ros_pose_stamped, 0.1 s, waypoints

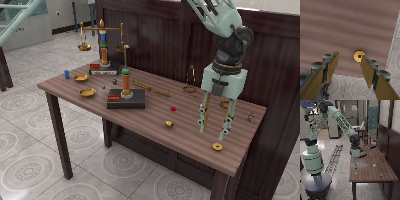R 635 -562 836, 0 2 -100, -15 -99 -2, 58. Base. Camera -106 -638 1365, 79 35 -50, 42 -91 2
pose: {position: {x: 0.6350, y: -0.5623, z: 0.8363}, orientation: {x: -0.997, y: 0.078, z: 0.002, w: 0.010}}
gripper: {position: 0.0584}
base: {forward: 0.0000, left: 0.0000, turn_left: 0.000}

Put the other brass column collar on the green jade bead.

pose: {position: {x: 0.6306, y: -0.5908, z: 0.8123}, orientation: {x: -0.997, y: 0.078, z: 0.002, w: -0.004}}
gripper: {position: 0.0583}
base: {forward: -0.0001, left: -0.0004, turn_left: 0.001}
